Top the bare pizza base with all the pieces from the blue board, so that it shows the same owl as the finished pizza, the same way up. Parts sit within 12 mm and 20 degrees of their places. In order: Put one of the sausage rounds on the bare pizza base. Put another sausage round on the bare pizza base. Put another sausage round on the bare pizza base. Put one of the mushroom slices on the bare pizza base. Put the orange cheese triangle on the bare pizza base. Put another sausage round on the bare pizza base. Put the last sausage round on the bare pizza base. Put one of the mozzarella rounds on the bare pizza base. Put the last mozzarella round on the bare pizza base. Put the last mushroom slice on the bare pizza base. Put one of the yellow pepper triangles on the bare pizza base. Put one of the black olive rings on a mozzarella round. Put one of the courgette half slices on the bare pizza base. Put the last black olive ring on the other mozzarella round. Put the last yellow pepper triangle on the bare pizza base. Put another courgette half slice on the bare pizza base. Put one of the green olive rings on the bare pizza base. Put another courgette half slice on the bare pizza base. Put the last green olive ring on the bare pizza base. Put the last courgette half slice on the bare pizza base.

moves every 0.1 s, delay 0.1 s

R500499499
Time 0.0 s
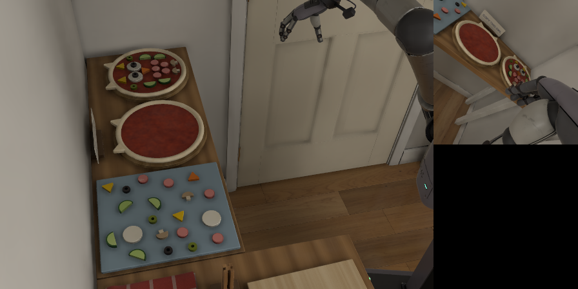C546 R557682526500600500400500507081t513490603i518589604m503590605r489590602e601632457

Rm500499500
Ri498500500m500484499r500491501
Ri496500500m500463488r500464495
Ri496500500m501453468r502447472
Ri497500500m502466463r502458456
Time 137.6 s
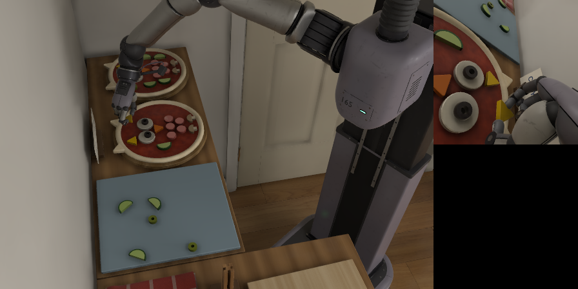C546 R439734500500600500470500405011t515523590i514555591m505538553r492536547e497640512

R501512502
R501511500
R501509499
R501506499
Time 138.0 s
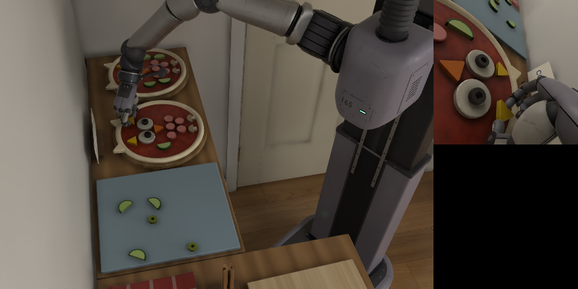C546 R439738501500600500470500405011t515523590i514555591m505538553r492536547e496644513

R501504499
hold
hold
hold
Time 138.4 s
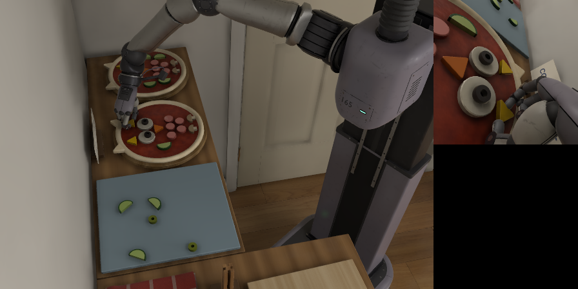C546 R439739501500600500470500405011t515523590i514555591m505538553r492536547e496645513

Rt500503499i501496498
Rt500501500i500498500
Rt500499500i500501500
Rt500498500i500502500
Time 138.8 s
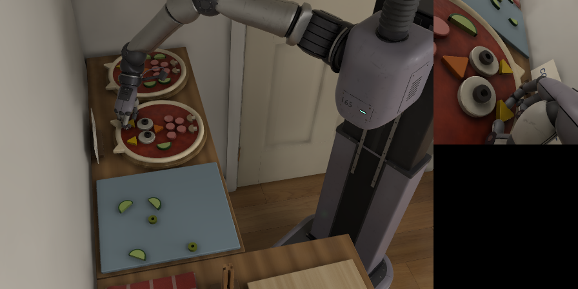C546 R439739501500600500470500405012t515523590i514556592m505538553r492536547e496645513

Rt500496501i500503500
Rt500497500
hold
Ri500501500
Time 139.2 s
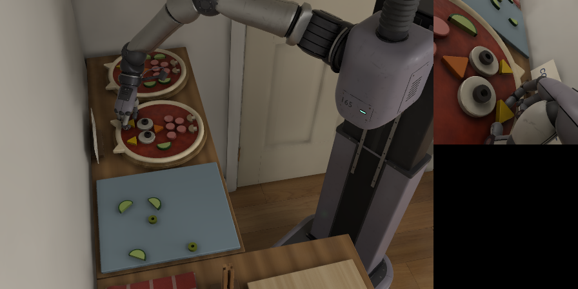C546 R439739501500600500470500405017t515519590i514559592m505538553r492536547e496645513

R501498499
R501496500
R501493500m500500501r500500501
R501489500t499500500m500499505r500499504e501493496
R501486497i499501500m500498506r500499504
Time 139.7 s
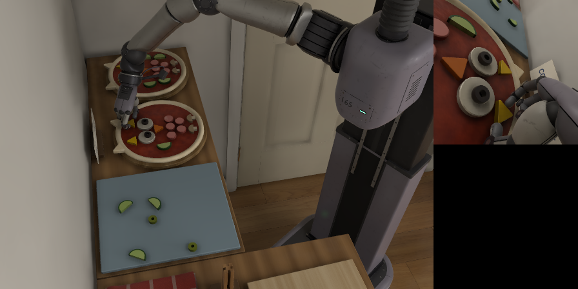C546 R439737501500600500470500405017t515519590i514559592m505537555r492535549e496643513

R503483488m500499506r500499505
R505481475m500500505r500499504
R508483455r500499503
R511487437r500500502
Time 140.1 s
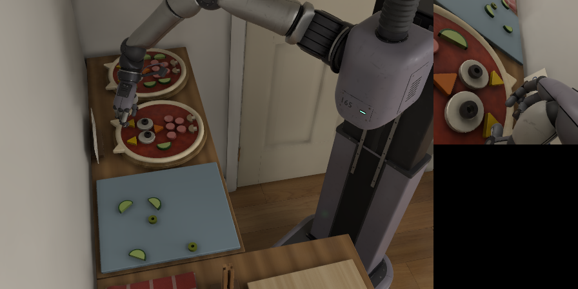C546 R440731491500600500470500405017t514519590i514560592m505536562r492534554e497637509

R513493423500501500500
R514496416e501486462
R514498414e501491458
R515499414e501495455
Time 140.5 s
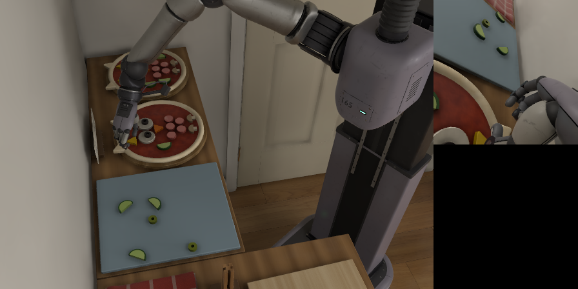C546 R445730464500600500469500405017t514519590i514560592m505536562r492534555e498632497

R515499414500501500500e503498455
R515499414e504502453
R515499414e507505450
R514499414e511508445
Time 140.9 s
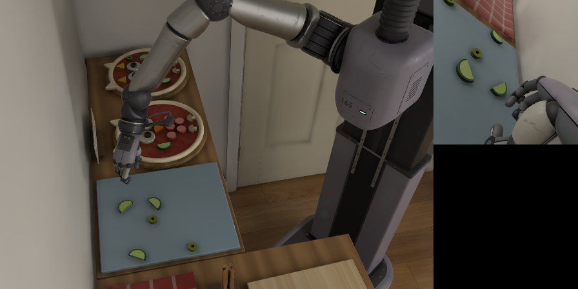C546 R450730435500600501468501405017t514519590i514560592m505536562r492534555e499631481

R515499414
R514499415499501501500
R514500422
R512502432
